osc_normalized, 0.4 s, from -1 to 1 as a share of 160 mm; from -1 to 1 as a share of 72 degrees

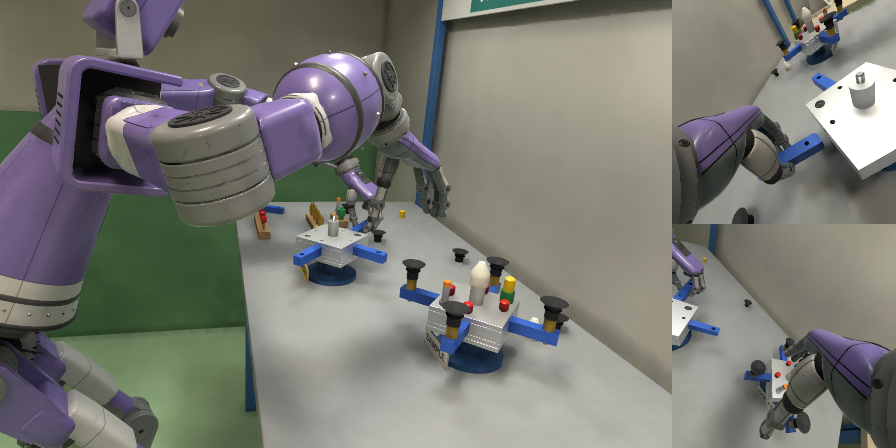R 433 -369 251, 0 0 -100, 100 0 0, 96, tips 15 -12 123, 21 106 124, 4 106 125, -13 107 122. L 629 -5 88, 0 0 -100, -42 91 0, 15, tips 15 -31 124, 23 -61 125, 6 -62 125, -10 -42 56. Base. Camera -81 -939 468, 53 79 -31, 84 -54 6

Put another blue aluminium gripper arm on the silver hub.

[0.000, 0.000, 0.000, 0.000, 0.000, 0.000, -1.00, 0.000, 0.000, 0.000, 0.000, 0.000, 0.000, 0.000, 0.000, 0.000, 0.000, 0.000, 0.000, -0.011, -0.006, 0.001, 0.000, 0.002, 0.000, 0.99, 0.000, 0.000, 0.000, 0.000, 0.000, 0.000, 0.000, 0.000, 0.000, 0.000, 0.000, 0.000, 0.000, 0.000, 0.000]
